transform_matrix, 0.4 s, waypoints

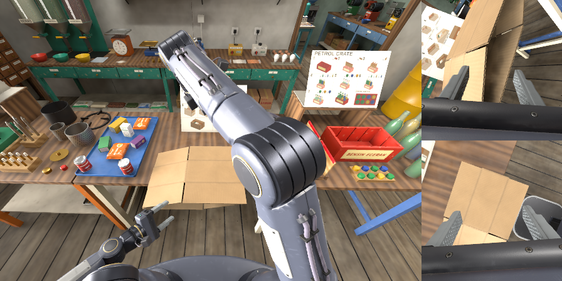R 495 -4 1256, 16 -35 -92, -91 -41 0, 90. L 350 181 876, 72 -63 -28, -53 -25 -81, 65. Base. Head 0 45. Camera 51 2 1593, 71 0 -71, 0 -100 0
right matrix: 0.381 -0.912 0.155 0.495 -0.843 -0.411 -0.348 -0.004 0.381 0.002 -0.925 1.256; gripper: 0.090
left matrix: -0.441 -0.531 0.724 0.350 -0.734 -0.250 -0.631 0.181 0.516 -0.810 -0.279 0.876; gripper: 0.065
base: 0.000 0.000 0.000
head: 0.000 0.785

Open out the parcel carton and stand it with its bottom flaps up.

right matrix: 0.381 -0.912 0.154 0.496 -0.842 -0.411 -0.348 -0.004 0.381 0.003 -0.925 1.255
left matrix: -0.438 -0.530 0.726 0.418 -0.736 -0.252 -0.628 0.167 0.516 -0.810 -0.280 0.880
base: 0.001 0.000 0.000
